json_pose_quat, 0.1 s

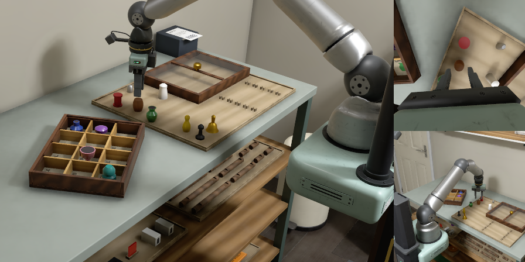R 664 94 78, 0 0 -100, 50 -86 0, 40. Camera -344 1392 834, 46 -75 -47, -83 -56 8
{"arm": {"position": [0.664, 0.094, 0.078], "rotation": [0.001, 0.965, 0.261, -0.001], "gripper": 0.040}}

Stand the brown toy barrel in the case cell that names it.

{"arm": {"position": [0.664, 0.094, 0.070]}}
